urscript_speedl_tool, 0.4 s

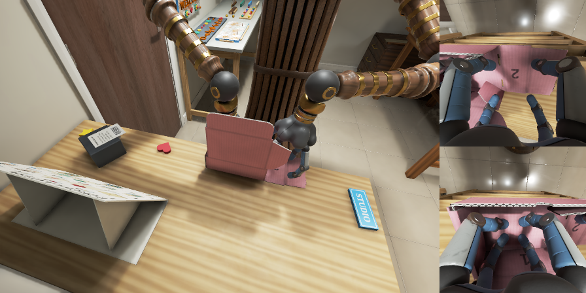R 45 577 505, 11 99 -2, 52 -7 -85, 37, tips 0 -25 174, 31 0 177, 0 31 178, -25 -1 175. L 211 551 455, -20 98 -9, 86 22 46, 108, tips 0 65 179, 61 1 178, -1 -62 178, -64 0 179. Base. Camera 1396, 0 73 69, 100 0 0

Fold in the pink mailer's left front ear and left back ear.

speedl(in_tool([-0.001, -0.001, 0.000, 0.00, 0.00, 0.00]), a=5) # right
rq_move(200) # right
set_thumb([0.000, 0.000, 0.000]) # right
set_index([-0.003, 0.000, 0.000]) # right
set_middle([0.000, -0.002, 0.000]) # right
set_ring([0.000, 0.000, 0.000]) # right
speedl(in_tool([0.037, -0.035, 0.011, -0.01, 0.00, -0.01]), a=5) # left
rq_move(90) # left
set_thumb([0.000, 0.014, 0.000]) # left
set_index([0.028, -0.001, 0.000]) # left
set_middle([0.001, -0.025, 0.000]) # left
set_ring([-0.012, 0.000, 0.000]) # left
set_base([0.000, 0.000, 0.000])
